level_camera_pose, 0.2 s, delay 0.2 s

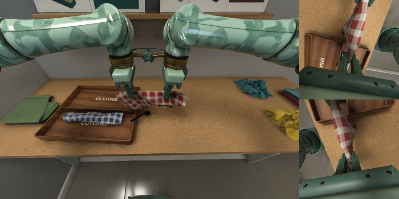R 63 263 285, -8 100 0, 1 0 100, 13. L -71 262 287, 7 100 0, -1 0 -100, 11. Base. Head 0 46. Camera 1267, 0 72 70, 100 0 0
R516566321492600500501500600013 L482566322507600500499500400011 B500500500 E500500

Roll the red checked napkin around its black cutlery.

R516566321492600500501500600011 L482566322507600500499500400009 B501485500
